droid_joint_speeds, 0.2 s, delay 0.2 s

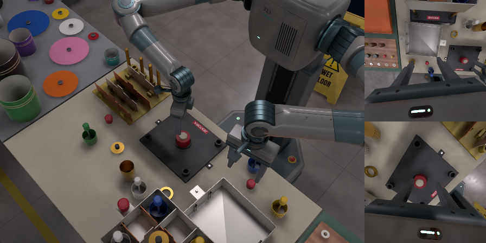R joints 87 31 -103 117 -100 78 -33, 509 -105 910, 1 0 -100, -87 -50 -1, 73. L joints 117 42 -108 98 -70 89 -116, 610 261 1155, -1 0 -100, 20 -98 -1, 78. Torso joints 756. Base. Camera 1089 481 2111, -40 -40 -82, -71 70 1

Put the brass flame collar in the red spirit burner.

[0.10, 0.58, 0.01, 0.39, 0.04, 0.07, -0.20, 0.70, -0.28, -0.40, -0.04, -0.30, -0.11, -0.23, 0.34, 0.39, 0.000, 0.000, 0.000, 0.00]
